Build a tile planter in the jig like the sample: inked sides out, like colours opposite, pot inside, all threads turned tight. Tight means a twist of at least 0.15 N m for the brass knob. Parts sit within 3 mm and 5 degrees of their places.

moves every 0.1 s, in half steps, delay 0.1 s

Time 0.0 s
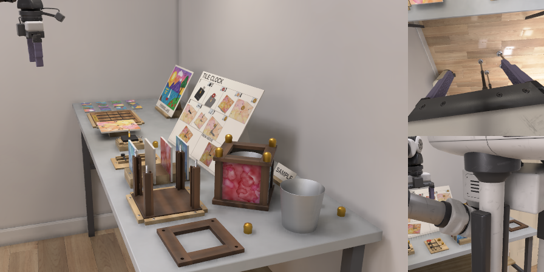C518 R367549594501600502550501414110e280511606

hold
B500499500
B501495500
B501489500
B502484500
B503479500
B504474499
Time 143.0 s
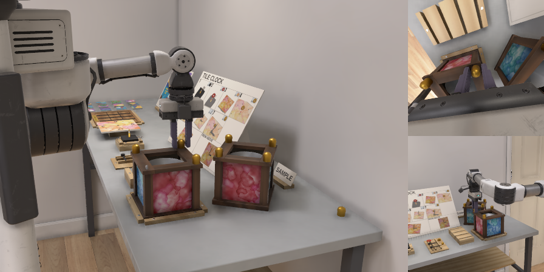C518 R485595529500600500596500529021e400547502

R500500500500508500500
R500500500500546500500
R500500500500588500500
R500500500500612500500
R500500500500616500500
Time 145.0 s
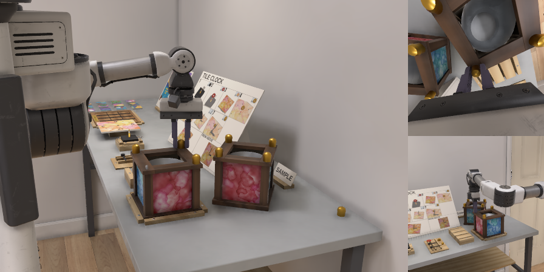C518 R485595529500600500400500503020e400550502

R500498500500616500500
R500498500500614500500
R500498500500608500510
R500498500500570500508
hold
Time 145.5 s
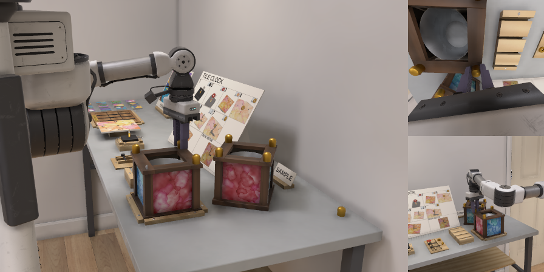C518 R485595529500600500450500587020e400550502

hold
R500500500500492500500
R500500500500454500500
R500500500500412500500
R500500500500390500500
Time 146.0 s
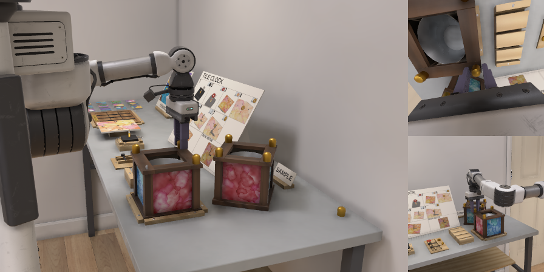C518 R485595529500600500449500586028e400549502

R500502500500384500500
R500500500500384500500
R500500500500384500500
R500500500500384500500e500516502
R500500500500384500500
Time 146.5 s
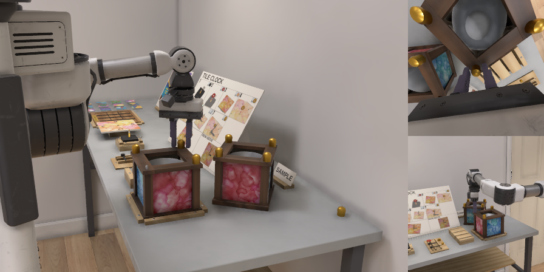C518 R485595529500600500400500502028e400547502

R502500500500384500500
R500500500500384500500
R500500498500386500500e498502500
R500500500500386500500
R500500500500384500500
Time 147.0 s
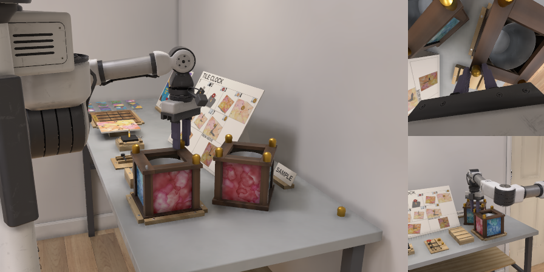C518 R485595529500600500449500414028e400549502

R500500500502384500500
R500500500502384500500e500500500
R500500500500384500500
R500500500500384500500
R500500500500384500500
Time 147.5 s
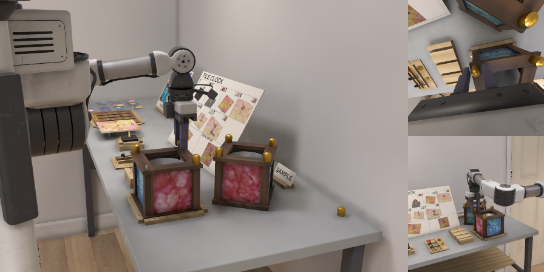C518 R485595529500600500549500413028e400549502

R500500500500384500500
R500500500500386500500
R500500500500386500500e500500500
R500500500500392500500
R500500500500430500500
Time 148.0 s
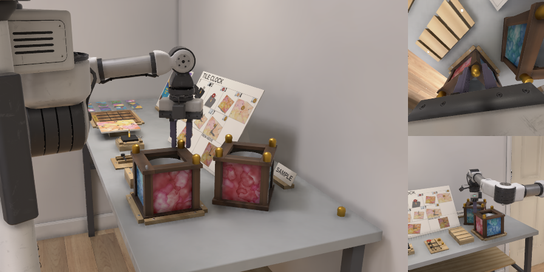C518 R485595529500600500600500498028e400547502

hold
R500500500500496500500
R500500500500500500472
hold
hold
